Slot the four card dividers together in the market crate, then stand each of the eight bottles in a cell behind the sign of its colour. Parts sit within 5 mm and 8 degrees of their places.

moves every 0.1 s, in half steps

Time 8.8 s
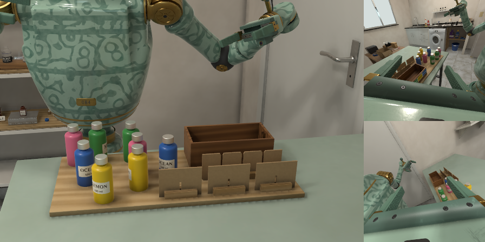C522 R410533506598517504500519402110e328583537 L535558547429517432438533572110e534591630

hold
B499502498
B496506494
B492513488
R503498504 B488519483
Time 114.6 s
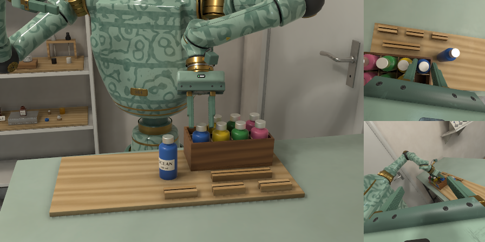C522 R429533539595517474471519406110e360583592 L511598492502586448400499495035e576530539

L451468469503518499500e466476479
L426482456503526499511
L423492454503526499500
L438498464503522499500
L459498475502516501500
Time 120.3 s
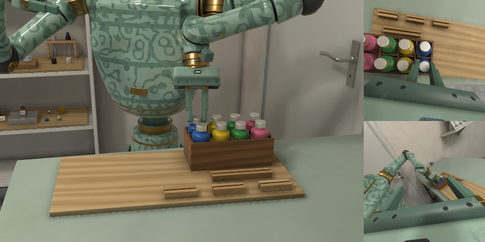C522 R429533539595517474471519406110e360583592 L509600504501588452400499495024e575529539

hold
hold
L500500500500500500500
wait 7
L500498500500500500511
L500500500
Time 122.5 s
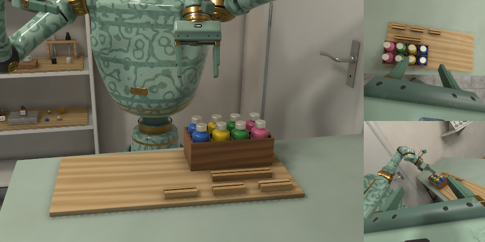C522 R429533539595517474471519406110e360583593 L508572510501588452400499496083e579517545

L499490536
L500498521
hold
hold
L499500502
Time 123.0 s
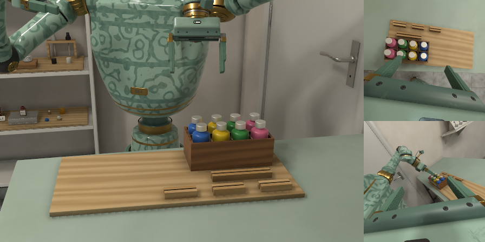C522 R429533539595517474471519406110e360583593 L508572514501588452400499496110e579516546

hold
hold
hold
hold
hold
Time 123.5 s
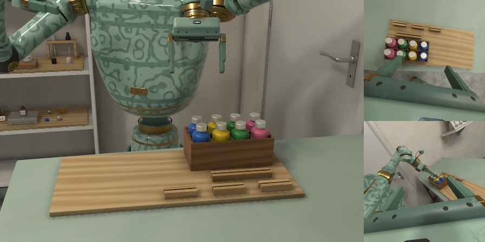C522 R429533539595517474471519406110e360583593 L508572514501588452400499496110e579516546

done
